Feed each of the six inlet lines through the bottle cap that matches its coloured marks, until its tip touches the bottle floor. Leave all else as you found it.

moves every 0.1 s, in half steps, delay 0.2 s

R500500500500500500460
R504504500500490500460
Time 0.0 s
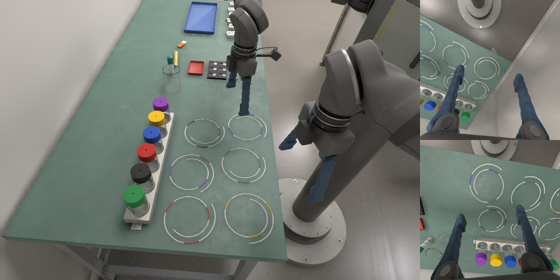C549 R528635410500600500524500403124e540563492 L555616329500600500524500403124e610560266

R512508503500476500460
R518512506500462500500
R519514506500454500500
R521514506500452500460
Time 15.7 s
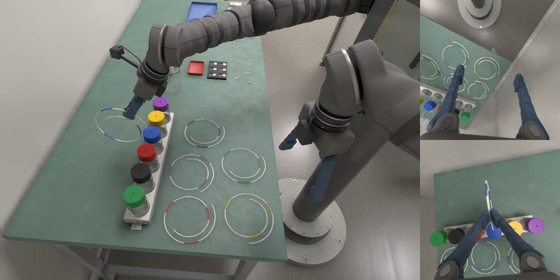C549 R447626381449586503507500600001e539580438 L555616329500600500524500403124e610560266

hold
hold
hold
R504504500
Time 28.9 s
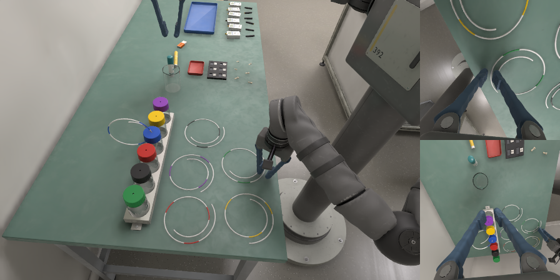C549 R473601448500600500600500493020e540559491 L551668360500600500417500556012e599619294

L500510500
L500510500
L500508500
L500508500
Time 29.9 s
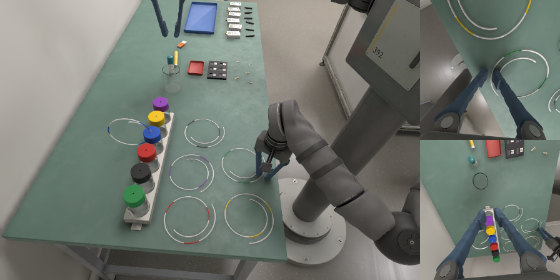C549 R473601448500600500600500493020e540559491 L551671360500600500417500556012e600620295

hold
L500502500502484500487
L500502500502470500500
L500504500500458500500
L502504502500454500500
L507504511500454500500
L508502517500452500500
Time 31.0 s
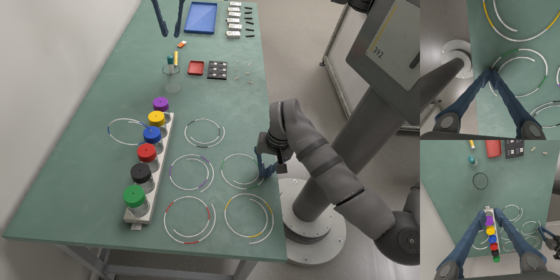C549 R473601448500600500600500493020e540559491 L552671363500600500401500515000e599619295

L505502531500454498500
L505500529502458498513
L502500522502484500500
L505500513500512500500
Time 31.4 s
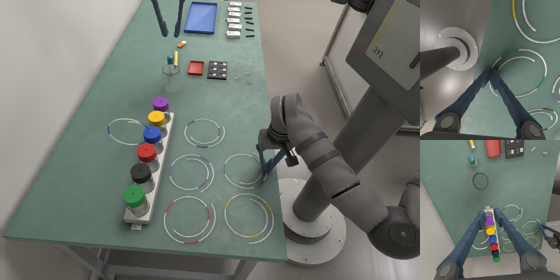C549 R473601448500600500600500493020e540559491 L554671369500600500401500485000e595617298

L520500504500526500500
L542500502500526500500e517510490
L568502501e526512483
L578502502e526510479
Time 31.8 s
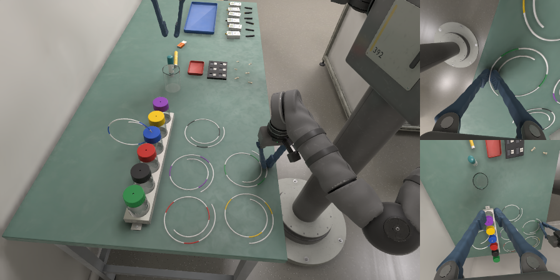C549 R473601448500600500600500493020e540559491 L555671371500600500400500491013e596618298

L560502500
L534502499500502498500
hold
hold
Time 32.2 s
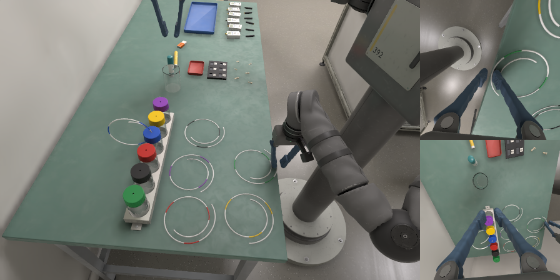C549 R473601448500600500600500493020e540559491 L567671371499600500400499496013e599619295

hold
hold
L508502501500504500500
L514502499500506500500
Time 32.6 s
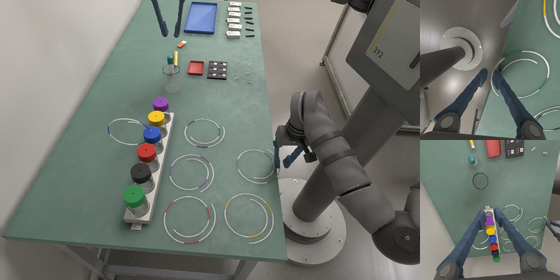C549 R473601448500600500600500493020e540559491 L567671371500600500400500497013e599619294

L516504500
L512504499
L506506501
L502508500
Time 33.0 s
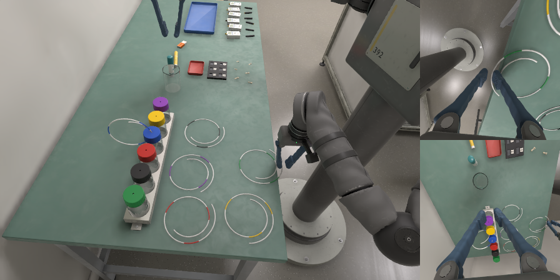C549 R473601448500600500600500493020e540559491 L569671371500600500400500499013e600619294

hold
hold
hold
L500500500500500500487
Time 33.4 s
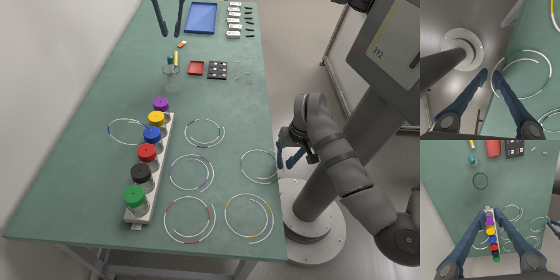C549 R473601448500600500600500493020e540559491 L570672371500600500400500499013e601620294

hold
hold
hold
hold
hold
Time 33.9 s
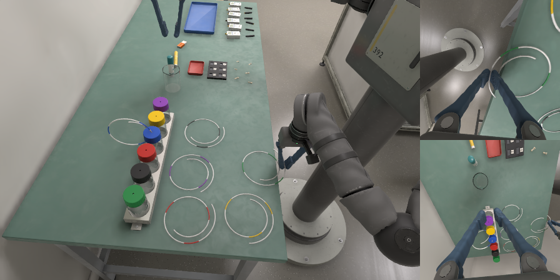C549 R473601448500600500600500493020e540559491 L570672371500600500400500499002e601620294

L492466499
L482434500498502500500
L468402501498506500500e440424500
L459392504496510500500e431412507
L447386503494514499500e430402513
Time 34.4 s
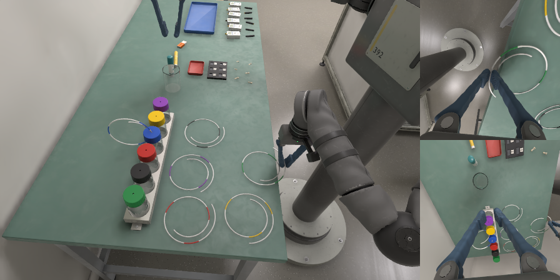C549 R473601448500600500600500493020e540559491 L567664371499600500400499500002e595613293

L439384502492518499500e430394519
L428386497490524499500e437396522
L419392490488530501500e447402525
L408404479486536503500
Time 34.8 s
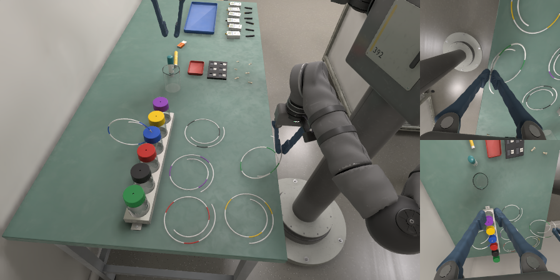C549 R473601448500600500600500493020e540559491 L559647371499600497400500508002e584596296

L399418468483540504500e466414521
L394432459481542506500e474430515
L392444453481544508500e483440512
L393454449483544510500e489464511
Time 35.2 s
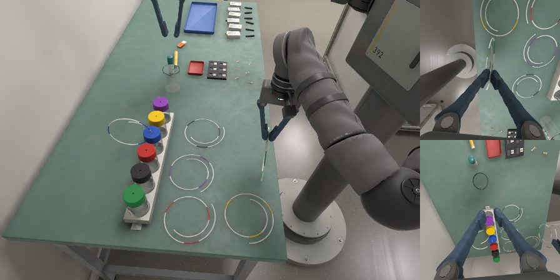C549 R473601448500600500600500493020e540559491 L543631367497599489404500529002e577582300

L391462447483546512500e493474507
L391468447483546512500
L391470447482546514500e497506508
L393472447484544515500e499520508
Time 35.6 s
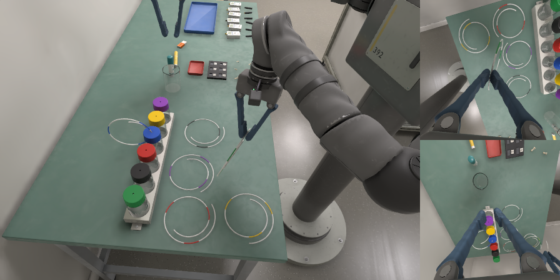C549 R473601448500600500600500493020e540559491 L525623359488597481415500553002e575576302

L393474449486544517500e501534508
L393476449486544519500
L393478449486546519500
L391480447488546521500
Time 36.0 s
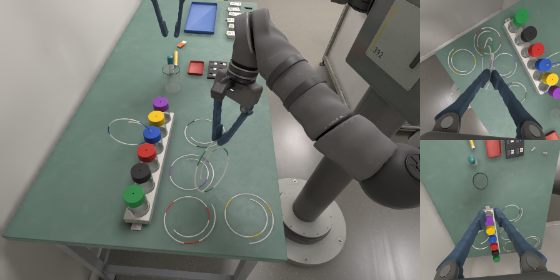C549 R473601448500600500600500493020e540559491 L507618350476594477432500573002e575580304

L391482447490546521500
L391484449490546521500
L391484449490544523500
L389484449492544523500
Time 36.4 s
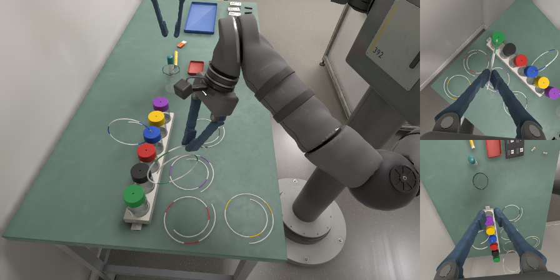C549 R473601448500600500600500493020e540559491 L489614341461590480454500589002e575587307

L386486450494544523500
L378488451496544524500
L374496457498540522500
L377510465498528518500
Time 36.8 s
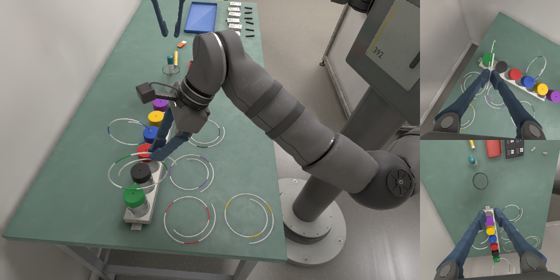C549 R473601448500600500600500493020e540559491 L467611332447584490481500598001e574586308

L388528477499516514500
L419550488
L448564495
L476568498
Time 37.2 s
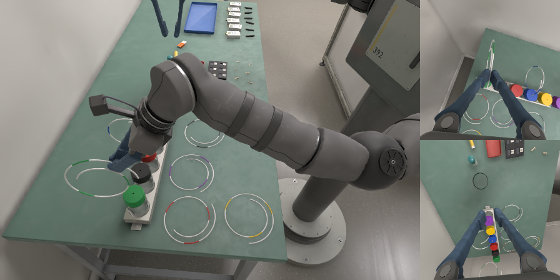C549 R473601448500600500600500493020e540559491 L450614328441580497494499600001e569579318

L490564499500500502500
L498544498
hold
hold
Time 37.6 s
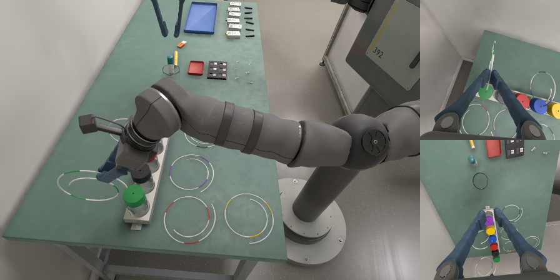C549 R473601448500600500600500493020e540559491 L445624327439579497494500600001e568582322

hold
hold
hold
L500500500
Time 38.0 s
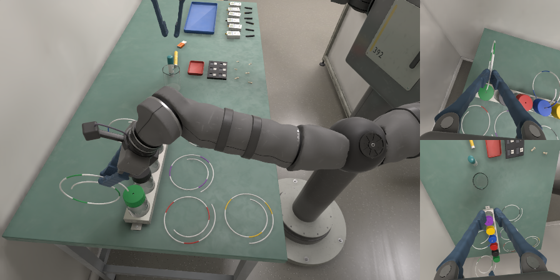C549 R473601448500600500600500493020e540559491 L446626327439579497495500600001e568583322

hold
hold
L504504502
L508510503
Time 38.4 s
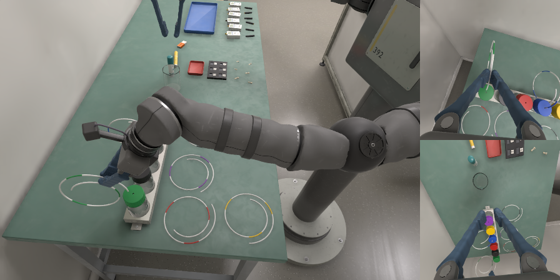C549 R473601448500600500600500493020e540559491 L446626327439579497494500600001e568583322

L510514501
L510514501
L506514503
L504514502
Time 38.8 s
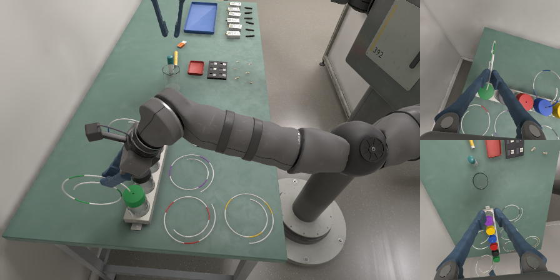C549 R473601448500600500600500493020e540559491 L447628327439579497494500600001e569585320

L500512500
L500512500
L500514500
L502516500
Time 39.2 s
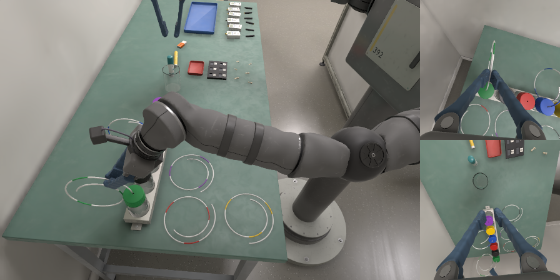C549 R473601448500600500600500493020e540559491 L447630327439579497494500600001e570587320

hold
hold
hold
hold
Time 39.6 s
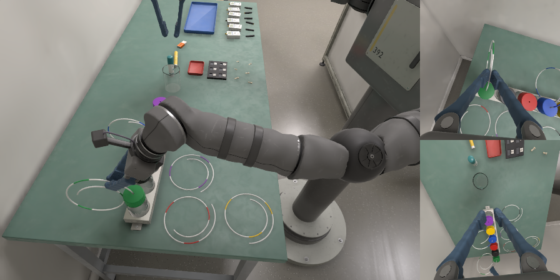C549 R473601448500600500600500493020e540559491 L447632327439579497494500600001e570588320

hold
L508508499499500514500
L518516500499500528500
L524526500498500536500
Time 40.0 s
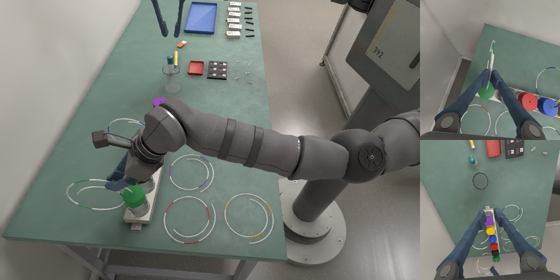C549 R473601448500600500600500493020e540559491 L447632327439579497494500600001e571589318

L522528502498502536500
L518532504499502532500
L514530503499500530500
L512524501500500522500
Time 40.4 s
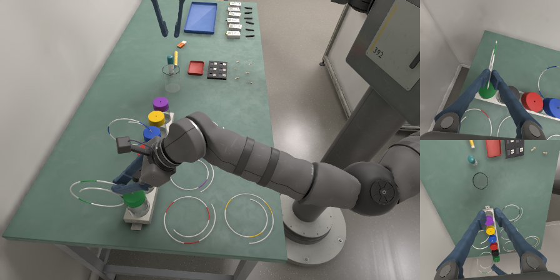C549 R473601448500600500600500493020e540559492 L451636327425566495494501600001e581603306

L506516503500500516511
hold
hold
hold
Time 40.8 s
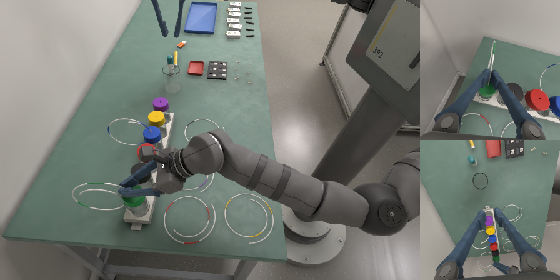C549 R473601448500600500600500493020e540559491 L453639328417556495494500600001e585609304

hold
hold
L500498500
L496486500500500496500
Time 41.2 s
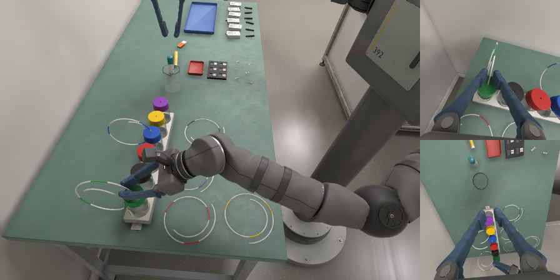C549 R473601448500600500600500493020e540559491 L453640328417556495494500600013e586609304

L490474499501500492500
L480468498499500486500
L476472500500500484500
L478478500501500486500
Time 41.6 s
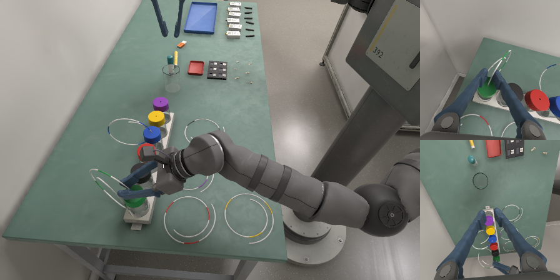C549 R473601448500600500600500493020e540559491 L451637327419559495494500600013e583606305

L486486501
L494494499500500496500
hold
hold
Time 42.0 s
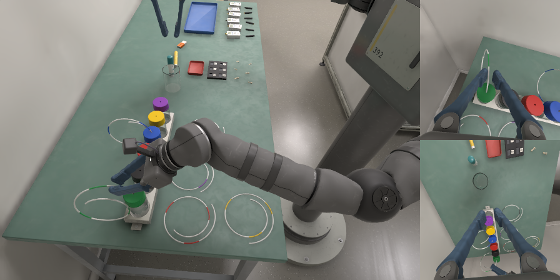C549 R473601448500600500600500493020e540559491 L448634327423563496494499600013e579601308

L500500500500500500487
hold
hold
hold
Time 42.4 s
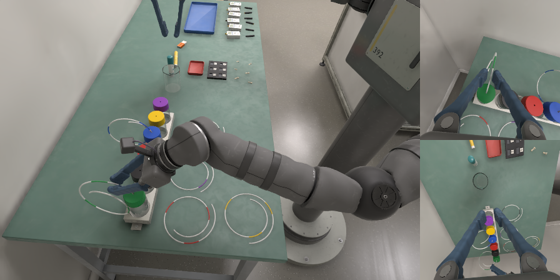C549 R473601448500600500600500493020e540559491 L448634327423564496494500600013e579600308

hold
hold
L500502500500500502500
L506506501499500512500
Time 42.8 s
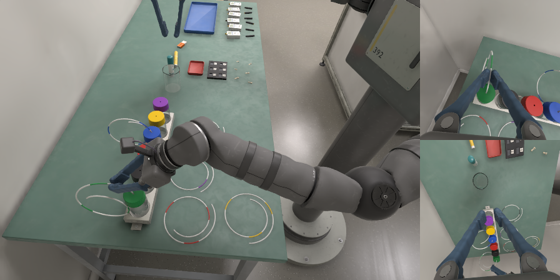C549 R473601448500600500600500493020e540559491 L448634327423564496494500600001e579600308

L512512499497500526500
L518518500498500536500
L520518500498500540500
L520520502498500542500
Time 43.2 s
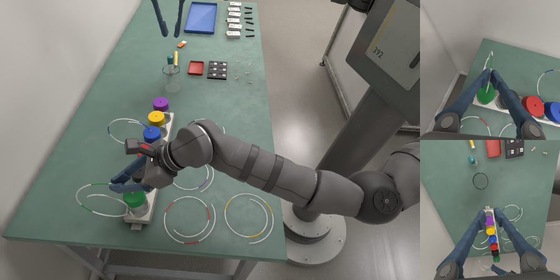C549 R473601448500600500600500493020e540559491 L450635327416555495494500600001e583606304

L518518504498502540500
L514516503499502532500
L510510503500502520512
hold
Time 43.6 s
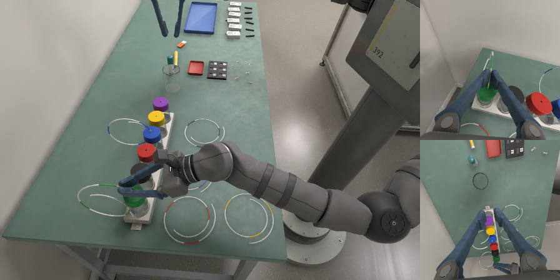C549 R473601448500600500600500493020e540559492 L453638328406535495494500600001e592618302

L502502500500500504500
hold
L498498500
L494490499501500492500
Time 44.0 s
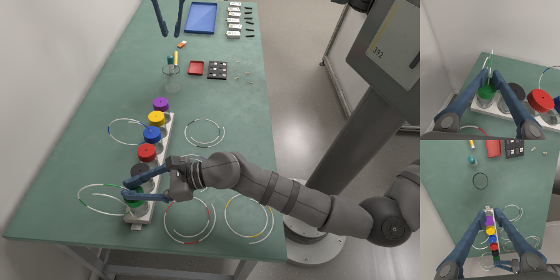C549 R473601448500600500600500493020e540559491 L453639328405531495495500600013e594620303

L490484499502500482500
L484478498501500468500
L482482498502500460500
L480480498503500454500
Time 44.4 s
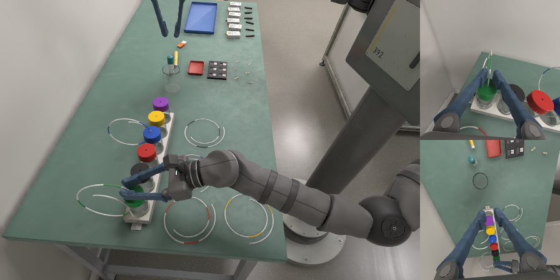C549 R473601448500600500600500493020e540559491 L452638328407536495495500600013e590615302

L480484500503500454500
L486486503502500464500
L492492503500500476500
hold
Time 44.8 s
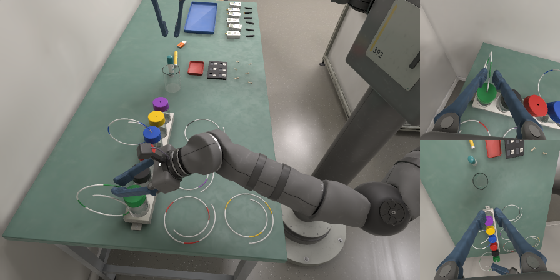C549 R473601448500600500600500493020e540559491 L449635327419558495494500600013e580601305

hold
hold
L500500498500500500487
hold
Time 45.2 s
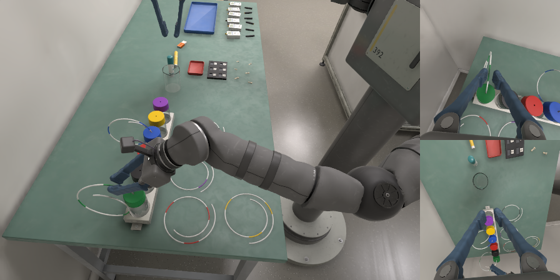C549 R473601448500600500600500493020e540559491 L448634328423564496494500600013e578599307

hold
L500500500
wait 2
L502502500500500502500
L508510499499500514500
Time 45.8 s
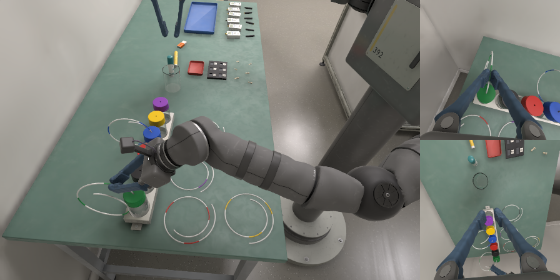C549 R473601448500600500600500493020e540559491 L448634327423564496494500600001e578599307

L516520500499500526500
L522530500498500536500
L524530502498500538500
L520524504499502530500
